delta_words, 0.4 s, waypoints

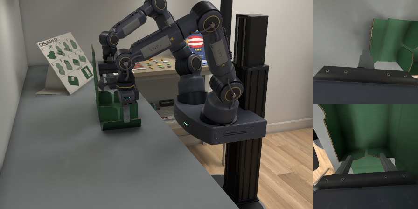R -211 448 1545, 1 100 0, -98 1 -22, 76. L -118 465 1192, -2 100 8, -22 -8 97, 0. Base. Camera 530, 0 33 95, 100 2 0

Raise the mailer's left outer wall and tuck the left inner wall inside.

R down 13 away 1 tipright 1 open 1 L right 4 down 10 near 22 tipnear 1 open 2 B500500500
